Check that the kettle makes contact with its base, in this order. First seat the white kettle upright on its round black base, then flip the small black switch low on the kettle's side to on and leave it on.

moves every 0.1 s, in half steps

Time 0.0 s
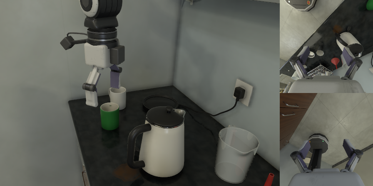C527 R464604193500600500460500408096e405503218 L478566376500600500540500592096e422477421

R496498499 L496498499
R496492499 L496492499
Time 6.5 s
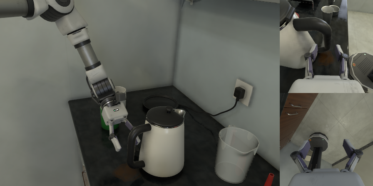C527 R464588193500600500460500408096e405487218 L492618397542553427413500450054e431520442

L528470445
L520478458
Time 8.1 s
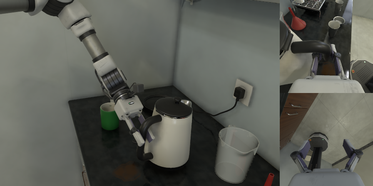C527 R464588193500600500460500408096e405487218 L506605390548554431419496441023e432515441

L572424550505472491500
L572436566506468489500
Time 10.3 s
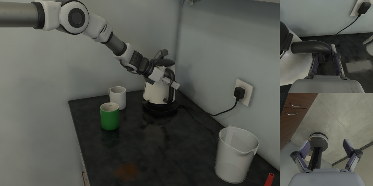C527 R464588193500600500460500408096e405487218 L538604482583553517522497402023e444528431

hold
L502498502512500504500
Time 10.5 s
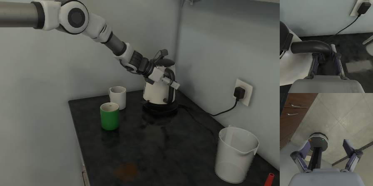C527 R464588193500600500460500408096e405487218 L538604482583553517522497402023e444528431

L510508503516500504500
L508516501516500504500
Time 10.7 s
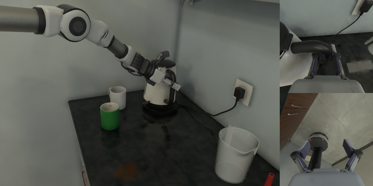C527 R464588193500600500460500408096e405487218 L540606483583553518521499402023e445532428

L502518498
L492514497512500502500
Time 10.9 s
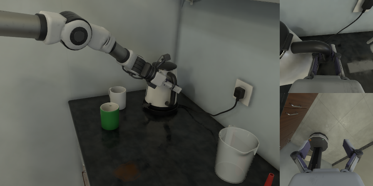C527 R465588193500600500460500408096e405487218 L541609483583553518521499402023e446537426

L486506496512500500500
L486496496512500500500
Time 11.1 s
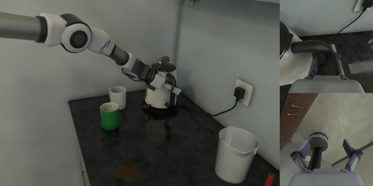C527 R464588193500600500460500408096e405487218 L540611483584551519522501402023e446539426

L492498497510500501527
hold
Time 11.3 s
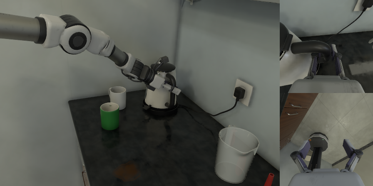C527 R464588192500600500460500408096e405487218 L540611483584550519521502402035e446540426

hold
hold
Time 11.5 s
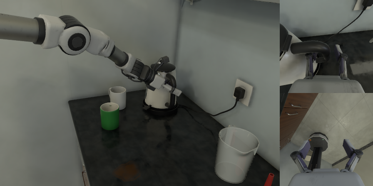C527 R464588192500600500460500408096e405487218 L540610482584551520521504402050e446541425

hold
hold
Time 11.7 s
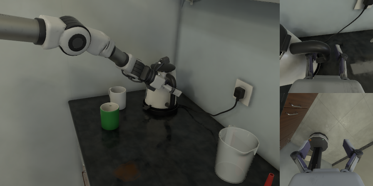C527 R464588193500600500460500408096e405487218 L540611483584551521521504402050e446541425

hold
hold
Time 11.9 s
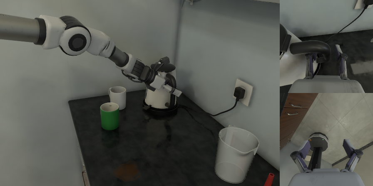C527 R464588193500600500460500408096e405487218 L540611483583551521521505402050e446541425

hold
hold
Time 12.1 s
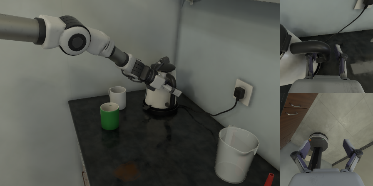C527 R464588192500600500460500408096e405487218 L540611483583551521521505402050e446541425

hold
L471492494
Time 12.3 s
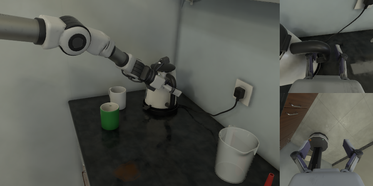C527 R464588192500600500460500408096e405487218 L540611483583551521521505402050e446541425

L447492489502500502500
L438498478505508507500
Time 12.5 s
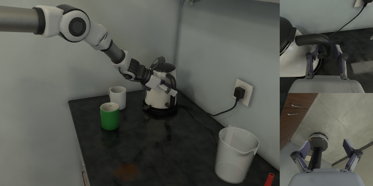C527 R464588193500600500460500408096e405487218 L534611482583552521521506402050e445532429

L447506473508518513470
L459514474512524518500
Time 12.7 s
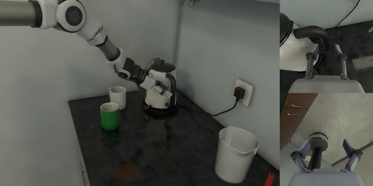C527 R464588192500600500460500408096e405487218 L529612479582555517514510402041e442527432

L471518478515528522460
L476518483517528522470
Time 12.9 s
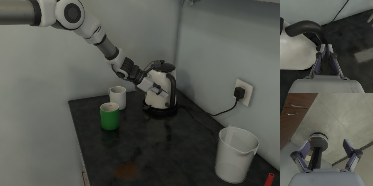C527 R464588192500600500460500408096e405487218 L527614477578561513503517402001e441526434

L475516489519528523500
L475514493519526521500
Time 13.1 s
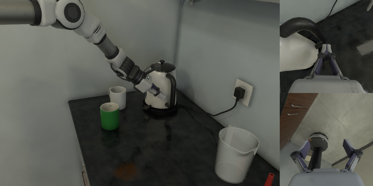C527 R464588192500600500460500408096e405487218 L526616476575565510494522403000e440526434

L474510497521526521500
L476510499521526521500
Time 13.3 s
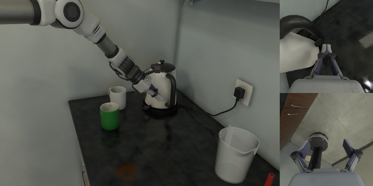C527 R464588193500600500460500408096e405487218 L523618476570571508480530407000e440525435

L478508499522526519500
L478508499524526519500
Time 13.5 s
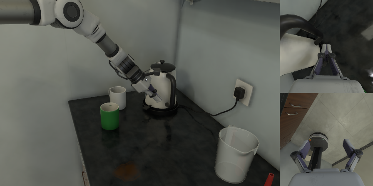C527 R464588193500600500460500408096e405487218 L521620477566575508469536412000e440525435

L480506501523526521500
L480506501521526521500
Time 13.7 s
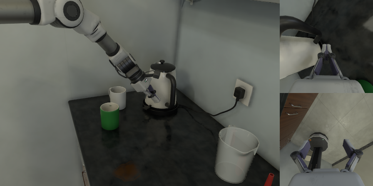C527 R464588193500600500460500408096e405487218 L519621477561579508458540419000e440525435

L479506503524526519500
L481504504524526519500
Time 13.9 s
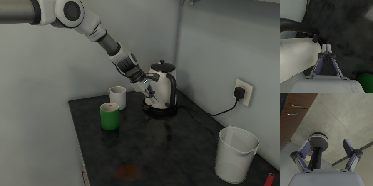C527 R464588193500600500460500408096e405487218 L517622478556582510448544427000e440525435

L483502504524526519500
L483502504524526519500
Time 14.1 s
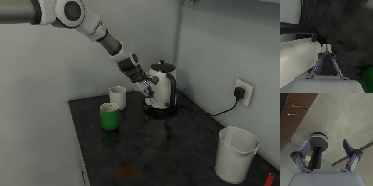C527 R464588193500600500460500408096e405487218 L516622478551585511438545436000e441525434

L483502504524526519500
L483500504524526519500
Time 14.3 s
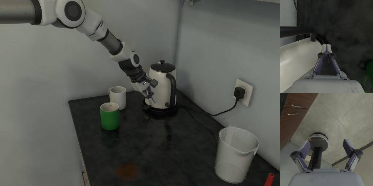C527 R464588193500600500460500408096e405487218 L515623479546588514429546446000e441525433

L483500504523526521500
L485498504523524521500
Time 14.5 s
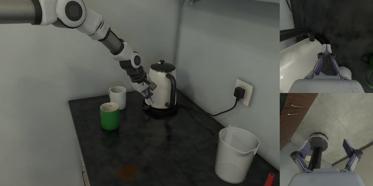C527 R464588193500600500460500408096e405487218 L514624479541590517422544457000e442525433

L487498504524524519500
L487498506524526519500
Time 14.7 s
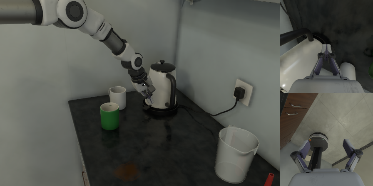C527 R464588192500600500460500408096e405487218 L513624480537590521417543465000e443524431

L485500506524526519500
L487498506526524520500
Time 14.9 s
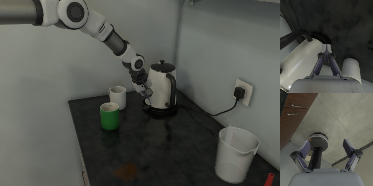C527 R464588193500600500460500408096e405487218 L512624481532591526410538480000e444525430

L487498506526522520500
L489498509526524520500
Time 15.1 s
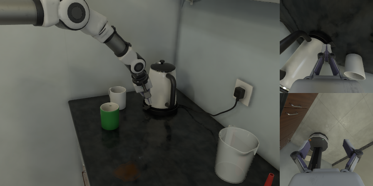C527 R464588193500600500460500408096e405487218 L511625482528590532406533490000e445525429

L489498509526524520500
L488498511526524520500
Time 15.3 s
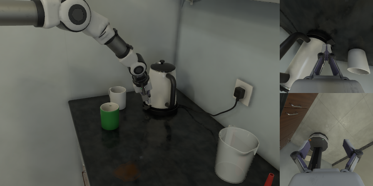C527 R464588192500600500460500408096e405487218 L510625484525589538403526502000e447526428

L490500511526524518500
L492502511526524518500
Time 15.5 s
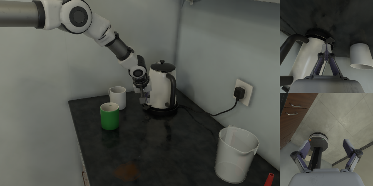C527 R464588193500600500460500408096e405487218 L510625485523588542403521510000e448526426

L492502511526524518500
L492504513526524516500
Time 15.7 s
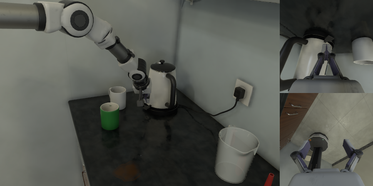C527 R464588192500600500460500408096e405487218 L510626487521584550403511523000e449528424

L492508511524524513500
L493520509521520511500
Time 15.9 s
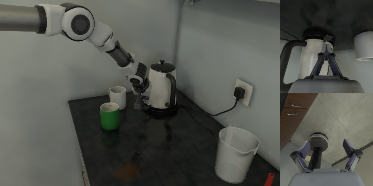C527 R464588192500600500460500408096e405487218 L509628488522580555405504532000e450530423

L493530505513514508500
L494530501
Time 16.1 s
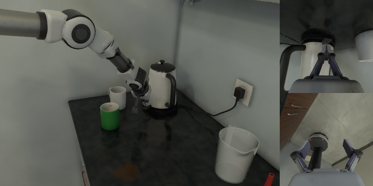C527 R464588192500600500460500408096e405487218 L509632489522579557407500536000e451535421

L494524499502502500500
L497518496
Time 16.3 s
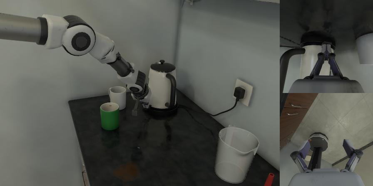C527 R464588193500600500460500408096e405487218 L509634489522579557407500536000e451539419

L495514495
L495510495
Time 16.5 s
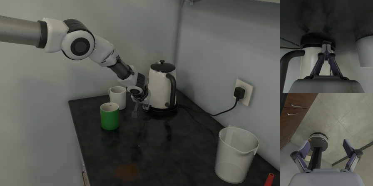C527 R464588192500600500460500408096e405487218 L509636489523579557407500536000e451542418

hold
hold
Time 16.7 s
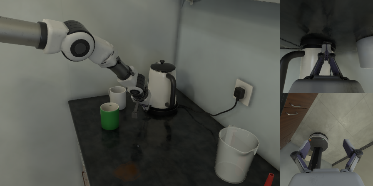C527 R464588192500600500460500408096e405487218 L509637489523579557407500536000e451543418

L491470491
L488444484500500500540
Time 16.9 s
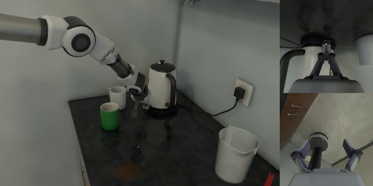C527 R464588193500600500460500408096e405487218 L509633488523579558407500536000e451540419

L484430470500500500540
L477430461500500500540
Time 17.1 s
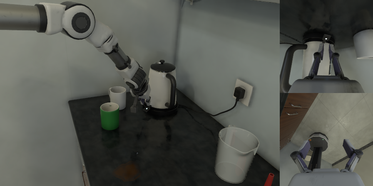C527 R464588193500600500460500408096e405487218 L508629487522579558407500536016e450529423

L474428450500500500540
L473430446500498500540
